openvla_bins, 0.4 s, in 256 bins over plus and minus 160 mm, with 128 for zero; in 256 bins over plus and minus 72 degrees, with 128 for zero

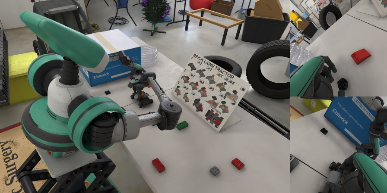R -46 -5 1359, 1 77 64, -52 -54 66, 14, tips 17 27 124, 15 66 125, 6 45 63, -10 43 56, -22 42 51. L -53 -128 1566, -1 79 61, -85 32 -43, 29, tips 16 -17 107, 16 -78 108, 6 -43 74, -10 -40 66, -22 -39 60. Base. Camera 1629, 1 -79 -62

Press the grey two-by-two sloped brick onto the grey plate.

128 128 128 128 128 128 1 123 128 128 128 127 127 128 128 128 128 128 128 128 128 128 128 128 128 128 128 128 76 128 128 128 128 128 128 128 128 128 128 128 128 128 128 128 128 128 128
